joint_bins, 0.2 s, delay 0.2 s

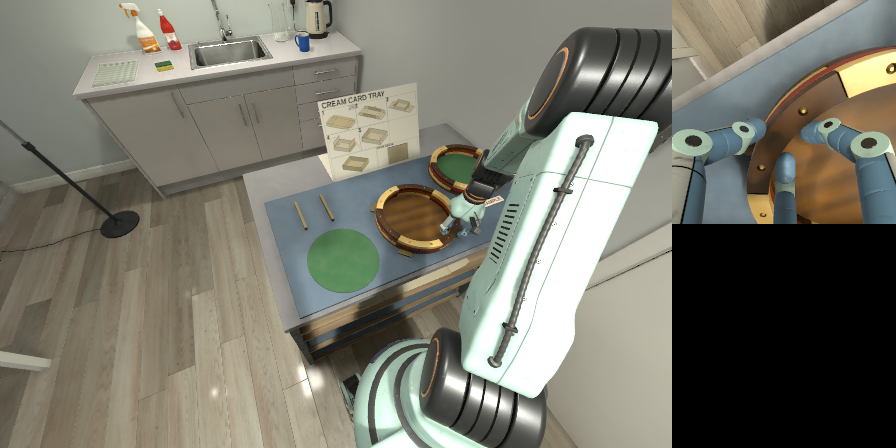R joints 46 33 110 7 34 -84, 320 -337 62, 0 1 -100, 85 53 0, 30, tips 0 -25 147, 19 13 146, -17 11 146. Torso joints 311. Base. Head -22 53. Camera 38 182 696, 56 -23 -80, -37 -93 0

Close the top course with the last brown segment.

128 127 128 128 129 128 80 128 118 129 137 133 129 118 133 129 128 128 128 128 128 128
